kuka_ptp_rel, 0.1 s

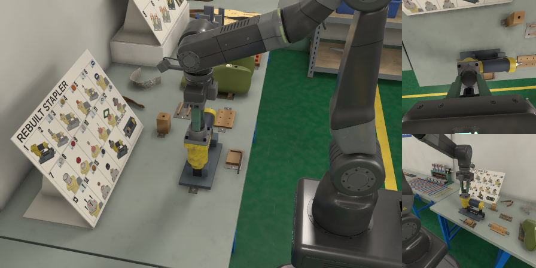R joints -1 16 97 0 67 1, 446 -59 999, 0 0 -100, -1 -100 0, 35. Torso joints 403. Base. Camera 261 821 1673, 15 -77 -62, -98 -20 1

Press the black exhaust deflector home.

GRIP(51.6)
